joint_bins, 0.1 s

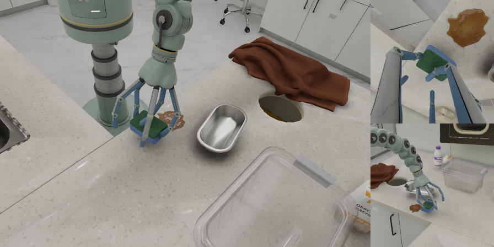R joints -11 28 -15 10 -22 18 22, 612 226 885, 29 -22 -93, 82 55 12, 107, tips 0 -49 192, -18 6 170, 30 41 192, -47 64 192, -75 -24 192. Torso joints 287. Camera 1079 260 1429, -66 11 -75, 6 99 9

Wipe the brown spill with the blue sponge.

127 128 128 129 129 128 134 129 128 128 128 128 128 128 128 128 128 128 128 128 128 128 128 128
